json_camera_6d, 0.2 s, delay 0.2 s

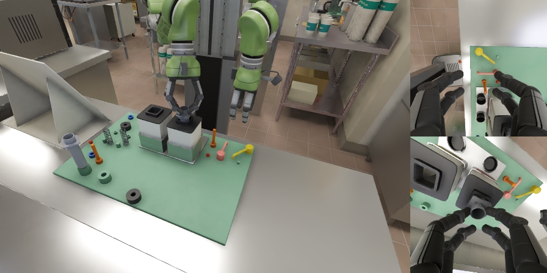R -60 -81 611, 0 91 41, 99 -6 14, 23, tips 18 -20 147, 18 19 147, -18 13 145, -18 -13 145. L 119 -81 663, -4 76 64, -37 59 -72, 55, tips 18 36 147, 18 -35 146, -18 -36 146, -18 35 146. Base. Camera 1353, 4 -76 -64
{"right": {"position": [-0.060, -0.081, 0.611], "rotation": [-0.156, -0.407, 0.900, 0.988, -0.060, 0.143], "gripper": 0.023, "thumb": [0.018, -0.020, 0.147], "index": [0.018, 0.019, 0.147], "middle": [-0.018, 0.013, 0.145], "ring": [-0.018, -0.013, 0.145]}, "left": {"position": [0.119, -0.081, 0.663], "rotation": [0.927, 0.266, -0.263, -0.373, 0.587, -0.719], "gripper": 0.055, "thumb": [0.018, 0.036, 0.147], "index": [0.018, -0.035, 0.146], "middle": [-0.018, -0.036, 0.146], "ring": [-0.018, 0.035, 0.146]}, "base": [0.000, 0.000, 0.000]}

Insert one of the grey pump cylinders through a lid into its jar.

{"right": {"position": [-0.061, -0.079, 0.612], "rotation": [-0.147, -0.408, 0.901, 0.989, -0.055, 0.137], "gripper": 0.008, "thumb": [0.018, -0.013, 0.145], "index": [0.018, 0.008, 0.144], "middle": [-0.018, 0.010, 0.144], "ring": [-0.018, -0.009, 0.144]}, "left": {"position": [0.119, -0.081, 0.662], "rotation": [0.927, 0.265, -0.264, -0.373, 0.587, -0.719], "gripper": 0.055, "thumb": [0.018, 0.036, 0.147], "index": [0.018, -0.035, 0.146], "middle": [-0.018, -0.036, 0.146], "ring": [-0.018, 0.035, 0.146]}, "base": [0.000, 0.000, 0.000]}
